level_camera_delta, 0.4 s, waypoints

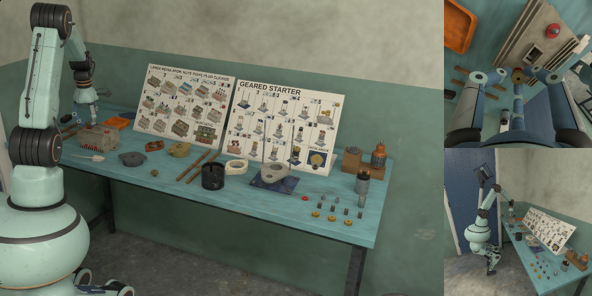R -525 687 1620, 0 100 -1, -33 -1 -94, 24, tips 0 -20 147, 17 9 147, -18 11 147. Base. Camera 783, 1 44 90, 100 -1 0

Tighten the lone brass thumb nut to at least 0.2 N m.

R500500500500601499481t500516493i482490489m520488489 B500500500
